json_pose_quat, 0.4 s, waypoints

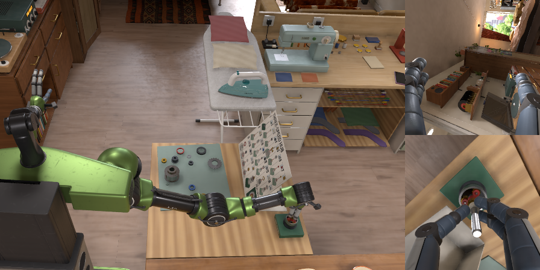R 254 -911 860, -4 0 -100, -88 48 3, 6, tips 0 -12 145, 12 11 147, -12 11 147. L 643 220 1176, 95 0 32, 32 0 -95, 126, tips 0 75 145, 12 -74 147, -12 -74 147. Base. Camera -622 -440 2203, 70 -3 -71, 3 -100 7
{"right": {"position": [0.254, -0.911, 0.860], "rotation": [0.015, 0.510, -0.860, -0.011], "gripper": 0.006, "thumb": [0.000, -0.012, 0.145], "index": [0.012, 0.011, 0.147], "middle": [-0.012, 0.011, 0.147]}, "left": {"position": [0.643, 0.220, 1.176], "rotation": [0.574, -0.412, 0.413, -0.575], "gripper": 0.126, "thumb": [0.000, 0.075, 0.145], "index": [0.012, -0.074, 0.147], "middle": [-0.012, -0.074, 0.147]}, "base": [0.000, 0.000, 0.000]}

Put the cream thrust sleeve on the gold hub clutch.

{"right": {"position": [0.254, -0.911, 0.858], "gripper": 0.000, "thumb": [0.000, -0.009, 0.144], "index": [0.012, 0.008, 0.146], "middle": [-0.012, 0.008, 0.146]}, "left": {"rotation": [0.574, -0.412, 0.412, -0.575]}}
